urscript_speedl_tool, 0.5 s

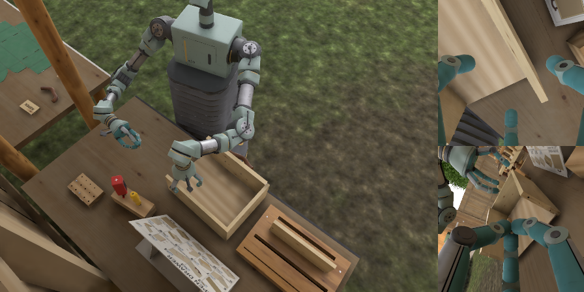R -346 1193 728, 74 8 -67, -6 100 6, 1, tips 0 -8 146, 8 4 146, -8 4 146. L -114 1178 541, -1 100 -1, -67 -2 -75, 90, tips 0 53 146, 46 -26 147, -46 -26 147. Base. Camera 2141, 2 86 52, 100 -2 0

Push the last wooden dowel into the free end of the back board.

speedl(in_tool([0.004, 0.050, 0.133, 0.00, 0.00, 0.00]), a=5) # right
rq_move(254) # right
set_thumb([0.000, 0.002, -0.001]) # right
set_index([0.001, 0.003, 0.000]) # right
set_middle([0.000, -0.003, 0.000]) # right
speedl(in_tool([0.002, 0.016, -0.007, -0.02, 0.04, -0.60]), a=5) # left
rq_move(93) # left
set_thumb([0.000, 0.000, 0.000]) # left
set_index([0.000, 0.000, 0.000]) # left
set_middle([0.000, 0.000, 0.000]) # left
set_base([0.000, 0.000, 0.000])
